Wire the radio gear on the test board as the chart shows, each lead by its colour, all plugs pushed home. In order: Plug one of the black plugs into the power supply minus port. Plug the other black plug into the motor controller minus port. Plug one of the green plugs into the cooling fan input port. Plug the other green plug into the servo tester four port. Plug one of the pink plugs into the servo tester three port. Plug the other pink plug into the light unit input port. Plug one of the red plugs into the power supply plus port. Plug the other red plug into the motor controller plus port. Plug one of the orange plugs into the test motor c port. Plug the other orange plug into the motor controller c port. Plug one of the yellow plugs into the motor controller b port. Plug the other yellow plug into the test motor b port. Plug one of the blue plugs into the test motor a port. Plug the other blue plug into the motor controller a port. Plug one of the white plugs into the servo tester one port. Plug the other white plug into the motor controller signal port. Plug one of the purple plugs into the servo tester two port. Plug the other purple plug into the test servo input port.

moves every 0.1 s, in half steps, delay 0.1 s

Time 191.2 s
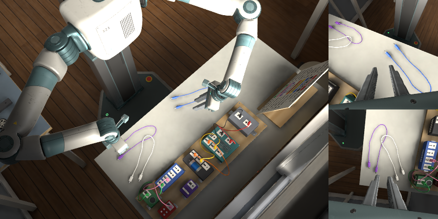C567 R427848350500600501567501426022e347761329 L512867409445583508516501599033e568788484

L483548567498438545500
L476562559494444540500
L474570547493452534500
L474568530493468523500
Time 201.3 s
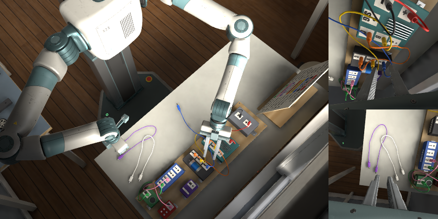C567 R427848350500600501567501426022e347761329 L525870346484583446596500472034e558788459

L460452596557472487500e476404449
L454470594564470489500e459422427
Re506498498 L453478592569468492500e446440421
Re504504499 L452490594570468495500e441464419
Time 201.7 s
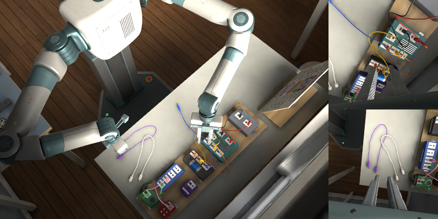C567 R427847349500600501567501426022e347761329 L519862361496596474599500488034e557771454

L451494593571468497500e438484424
L449504593570470500500e438506428
L447512592569470504500e439526432
L447522592568470507500e442544439
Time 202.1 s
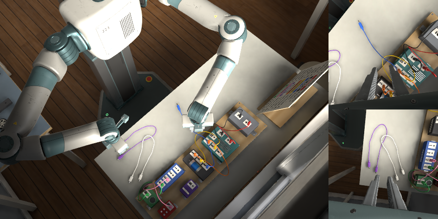C567 R427848350500600501567501426022e347761329 L511862376499599513600500507034e548767442

L448530591567470511500e447562450
L448540591565470512500
L450554591562470515500
L455568585551474514500
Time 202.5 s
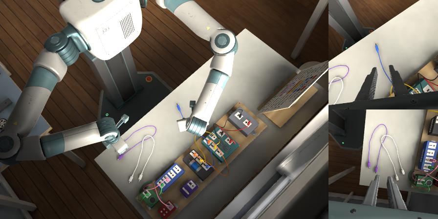C567 R427848350500600501567501426022e347762329 L502868392488587549597500525034e539775434

L460580577541480514500
L471576558526488508500
L482562540514494504500e475558496
L491538522
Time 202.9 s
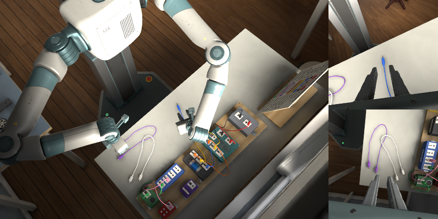C567 R427848350500600501567501426022e347762329 L496881403475572565593500535034e535792433

L496518512
L498506507500500500500
hold
hold
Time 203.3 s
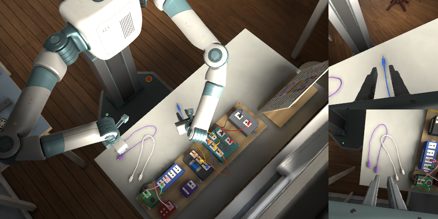C567 R427848350500600501567501426022e347761329 L495884405475571566593500536034e533795433

L497504516500500500493
L491512530
L486522545
L482530553
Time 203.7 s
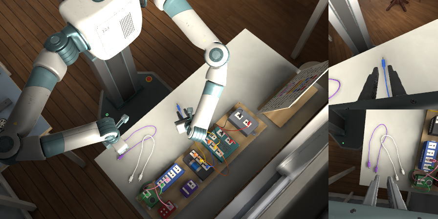C567 R427848350500600501567501426022e347761329 L494886408475571566593499536027e534796434

L482536553501502502500
L484538547
L488532534
L494526521
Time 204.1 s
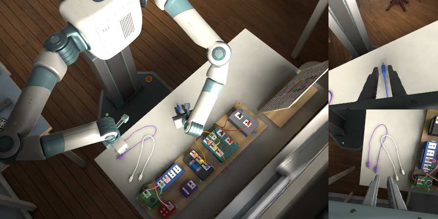C567 R427848350500600501567501426022e347761329 L491892416475571566594500535027e537800438

hold
hold
hold
hold
L499500503498500501474
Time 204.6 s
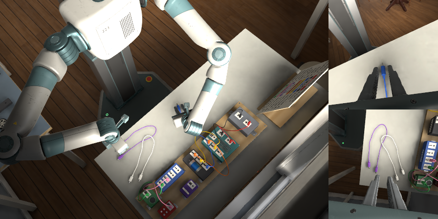C567 R427848350500600501567501426022e347761329 L491895417475570566594500535027e537802439

hold
hold
hold
L501486502497498499500e506484498
L502466499495494497500
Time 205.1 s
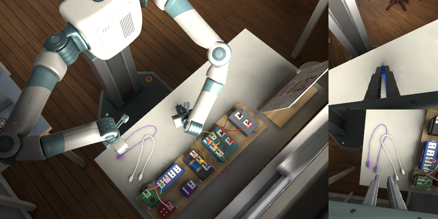C567 R427848350500600501567501426022e347761329 L491895417475571566594500535011e538802439

L508438491485486492500
L516414480475474487500
L529406461465464482500
L538412445459456478500e570394559
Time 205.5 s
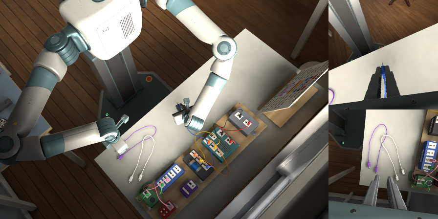C567 R427848349500600501567501426022e347761329 L492887416474577559591499541011e544793442

L545430432457452472500
L550446422458450468500
L553458419459450465500
L556466416460450463500
